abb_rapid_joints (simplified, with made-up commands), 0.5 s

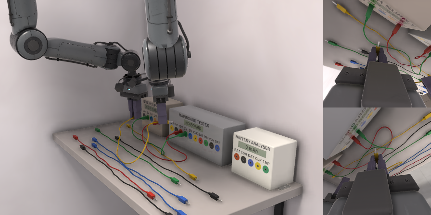R joints 3 5 -44 89 1 -87 92, 362 -24 124, 8 -7 -99, -75 -66 -1, 10. L joints 2 8 -17 84 -31 -76 49, 422 155 95, 10 -1 -100, 0 -100 1, 10. Torso joints 721. Base. Camera -577 -779 476, 75 61 -25, 63 -78 1
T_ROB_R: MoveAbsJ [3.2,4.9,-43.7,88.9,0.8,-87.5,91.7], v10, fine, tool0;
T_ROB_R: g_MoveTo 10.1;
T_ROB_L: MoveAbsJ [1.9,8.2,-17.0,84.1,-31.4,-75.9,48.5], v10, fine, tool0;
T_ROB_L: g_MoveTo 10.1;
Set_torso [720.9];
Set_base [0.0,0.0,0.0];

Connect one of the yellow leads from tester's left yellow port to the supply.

T_ROB_R: MoveAbsJ [16.5,-3.5,-44.5,64.6,-16.7,-74.7,79.2], v200, fine, tool0;
T_ROB_R: g_MoveTo 0.0;
T_ROB_L: MoveAbsJ [11.0,8.6,-19.9,71.1,-36.7,-69.1,37.5], v150, fine, tool0;
T_ROB_L: g_MoveTo 0.1;
Set_base [-0.2,0.1,0.0];
